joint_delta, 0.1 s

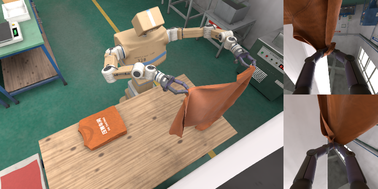R joints 111 26 -78 79 -25 -29 13, 663 -101 1456, 92 39 10, -39 92 1, 0, tips 0 1 143, 0 10 149. L joints 115 49 -87 69 -23 -8 7, 694 369 1442, 98 -20 5, 20 98 0, 0, tips 0 4 147, 0 -11 147. Torso joints 541. Base. Camera 996 -543 2178, -49 26 -83, 46 89 1

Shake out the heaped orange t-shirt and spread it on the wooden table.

R498534498560470494528500t500528480i500449457 L509541476566503504521500t500464473i500548462 B500500500
